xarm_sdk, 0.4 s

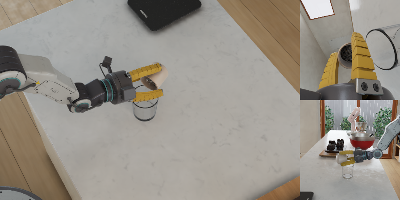R 696 -56 1051, 97 -9 -24, -24 -6 -97, 64. Camera 267 -681 2196, 28 43 -86, 86 -51 2
arm.set_servo_cartesian([696.3, -55.7, 1051.2, -103.7, -4.7, -93.9])
arm.set_gripper_position(540)

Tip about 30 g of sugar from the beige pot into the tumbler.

arm.set_servo_cartesian([693.8, -57.5, 1054.3, -96.6, -1.1, -95.3])
arm.set_gripper_position(458)
